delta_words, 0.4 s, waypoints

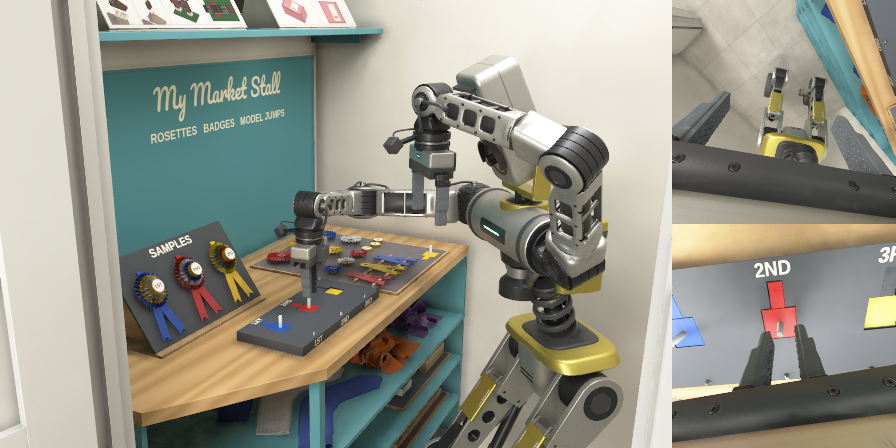R -62 606 1554, 0 100 0, 36 0 93, 24. L 177 342 1289, 0 100 0, -24 0 97, 110. Base. Camera 1533, 0 27 96, 100 0 0

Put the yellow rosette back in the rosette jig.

R right 50 up 27 away 65 tipnear 1 ccw 5 tipright 2 L right 0 B500500500
